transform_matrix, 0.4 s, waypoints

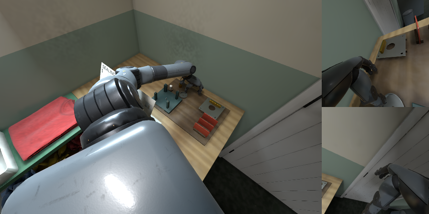R 602 1 560, 0 0 -100, 100 0 0, 96, tips 17 -13 122, 29 106 123, 6 107 125, -18 107 121. L 580 452 46, -1 0 -100, -85 52 0, 71, tips 17 -3 123, 28 -91 125, 6 -91 125, -13 -40 67. Base. Head 59 55. Camera 88 62 698, 30 49 -82, 86 -51 0
right matrix: 0.000 1.000 -0.001 0.602 1.000 0.000 0.000 0.001 0.000 -0.001 -1.000 0.560; gripper: 0.096; thumb: 0.017 -0.013 0.122; index: 0.029 0.106 0.123; middle: 0.006 0.107 0.125; ring: -0.018 0.107 0.121
left matrix: -0.522 -0.853 -0.006 0.580 -0.853 0.522 -0.001 0.452 0.004 0.004 -1.000 0.046; gripper: 0.071; thumb: 0.017 -0.003 0.123; index: 0.028 -0.091 0.125; middle: 0.006 -0.091 0.125; ring: -0.013 -0.040 0.067
base: 0.000 0.000 0.000
head: 1.030 0.959

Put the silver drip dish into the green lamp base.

right matrix: 0.000 1.000 0.000 0.601 1.000 0.000 0.000 0.002 0.000 0.000 -1.000 0.561
left matrix: -0.832 -0.555 -0.002 0.525 -0.555 0.832 -0.003 0.477 0.003 -0.001 -1.000 0.049; thumb: 0.017 -0.004 0.124; index: 0.028 -0.090 0.125
head: 1.030 0.958
